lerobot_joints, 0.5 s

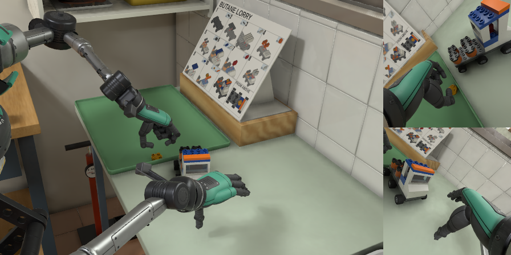R joints 65 55 -73 105 -127 28 -153, 567 -95 65, 26 29 -92, 77 52 38, 96, tips 15 -12 123, 21 106 124, 4 106 125, -13 107 122, -28 104 102. L joints 92 64 -102 127 42 -71 83, 463 190 48, 0 0 -100, -99 -13 0, 18, tips 17 -24 107, 17 -70 108, 6 -44 74, -10 -41 66, -22 -39 59. Torso joints 266. Base. Camera 391 -802 674, 14 86 -49, 99 -16 1
{"right_j1.pos": 65.1, "right_j2.pos": 54.9, "right_j3.pos": -73.3, "right_j4.pos": 105.5, "right_j5.pos": -127.3, "right_j6.pos": 28.2, "right_j7.pos": -153.0, "right_grip.pos": 100, "right_thumb_x.pos": 15.0, "right_thumb_y.pos": -12.0, "right_thumb_z.pos": 123.1, "right_index_x.pos": 21.1, "right_index_y.pos": 105.7, "right_index_z.pos": 124.2, "right_middle_x.pos": 4.0, "right_middle_y.pos": 106.4, "right_middle_z.pos": 125.3, "right_ring_x.pos": -12.5, "right_ring_y.pos": 106.7, "right_ring_z.pos": 121.6, "right_little_x.pos": -28.1, "right_little_y.pos": 104.4, "right_little_z.pos": 102.2, "left_j1.pos": 92.3, "left_j2.pos": 63.5, "left_j3.pos": -102.0, "left_j4.pos": 127.3, "left_j5.pos": 41.8, "left_j6.pos": -70.7, "left_j7.pos": 82.9, "left_grip.pos": 18, "left_thumb_x.pos": 16.6, "left_thumb_y.pos": -24.0, "left_thumb_z.pos": 106.8, "left_index_x.pos": 16.9, "left_index_y.pos": -69.9, "left_index_z.pos": 107.8, "left_middle_x.pos": 6.2, "left_middle_y.pos": -43.6, "left_middle_z.pos": 74.4, "left_ring_x.pos": -9.9, "left_ring_y.pos": -40.6, "left_ring_z.pos": 65.6, "left_little_x.pos": -21.7, "left_little_y.pos": -38.9, "left_little_z.pos": 59.2, "t1.pos": 266.5, "forward.pos": 0.0, "left.pos": 0.0, "turn_left.pos": 0.0}

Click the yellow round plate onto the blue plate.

{"right_j1.pos": 65.1, "right_j2.pos": 54.9, "right_j3.pos": -73.3, "right_j4.pos": 105.6, "right_j5.pos": -127.4, "right_j6.pos": 28.2, "right_j7.pos": -152.9, "right_grip.pos": 100, "right_thumb_x.pos": 14.9, "right_thumb_y.pos": -12.0, "right_thumb_z.pos": 123.1, "right_index_x.pos": 21.1, "right_index_y.pos": 105.6, "right_index_z.pos": 124.2, "right_middle_x.pos": 3.9, "right_middle_y.pos": 106.3, "right_middle_z.pos": 125.3, "right_ring_x.pos": -12.6, "right_ring_y.pos": 106.7, "right_ring_z.pos": 121.6, "right_little_x.pos": -28.2, "right_little_y.pos": 104.3, "right_little_z.pos": 102.2, "left_j1.pos": 87.7, "left_j2.pos": 62.1, "left_j3.pos": -103.5, "left_j4.pos": 125.8, "left_j5.pos": 35.8, "left_j6.pos": -72.7, "left_j7.pos": 90.7, "left_grip.pos": 19, "left_thumb_x.pos": 16.5, "left_thumb_y.pos": -23.9, "left_thumb_z.pos": 106.8, "left_index_x.pos": 17.7, "left_index_y.pos": -70.4, "left_index_z.pos": 107.8, "left_middle_x.pos": 6.2, "left_middle_y.pos": -43.9, "left_middle_z.pos": 74.4, "left_ring_x.pos": -9.9, "left_ring_y.pos": -40.6, "left_ring_z.pos": 64.8, "left_little_x.pos": -21.5, "left_little_y.pos": -39.0, "left_little_z.pos": 59.3, "t1.pos": 266.4, "forward.pos": 0.0, "left.pos": 0.0, "turn_left.pos": 0.0}
